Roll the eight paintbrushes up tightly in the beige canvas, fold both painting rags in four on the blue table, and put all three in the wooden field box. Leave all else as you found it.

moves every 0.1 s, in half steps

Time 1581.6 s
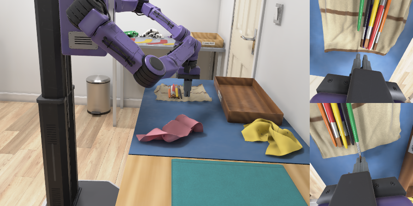C519 R538610600500600500600500500003e496566527 L533607664499600491400499502009e478520722

R492490518 L464482495493500501504e463506522
R492492518 L462484496493498501500e466502519
R490492519500502500500 L464484495493498501500e469496516
R491494521500504500500 L462486493493498501500e468500515
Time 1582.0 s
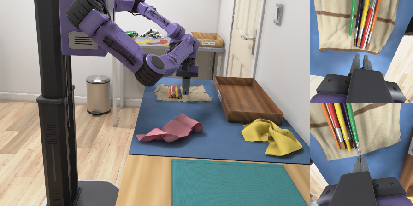C519 R537609603500600500600500499003e497565529 L526605663499599486400499502013e472520725

R491496521 L462488490493498501504
R491498521 L461490492493498501500
R491498521500502500500 L461492492493498501500
R493498522500504500500 L461494489491500502500
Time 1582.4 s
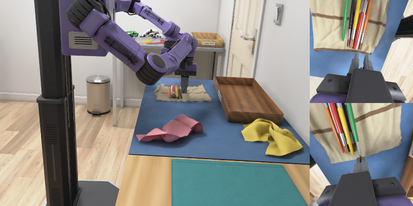C519 R536608606500600500600500497003e498565531 L520603661499598482400499500017e466521728

R494498521e499502520 L461494486491500502504
R494500521500504500500 L461496486491498502500
R494500521 L464498486493498501500
R496502517 L468500488493498501500
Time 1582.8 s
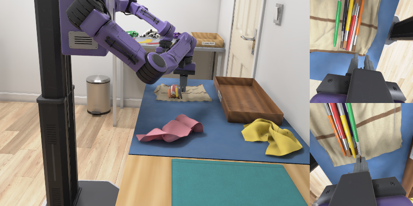C519 R535608609500600500600500495003e498565535 L514602659499598478400499500021e461521729

R498502515500502500500 L475502487493498501503
R499502511 L482502489493500501500
L488502492
hold
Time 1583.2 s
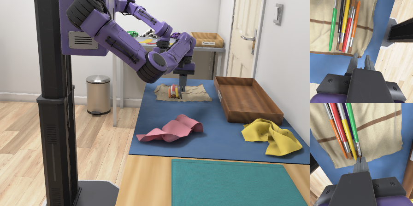C519 R534609612500600500600500494003e498564537 L511603657498597474400498499024e459522730

hold
R500500500
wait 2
R498500501
R496500501 L500500500
R492498499
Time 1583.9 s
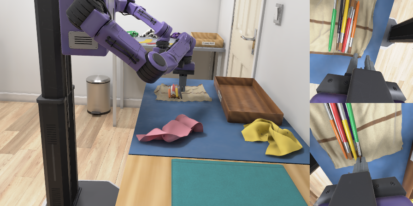C519 R534609612500600500600500494003e498564537 L510603657498597474400498500024e458522730

R489498499
R484498500
R483498502e496506498
R480500501e496508498
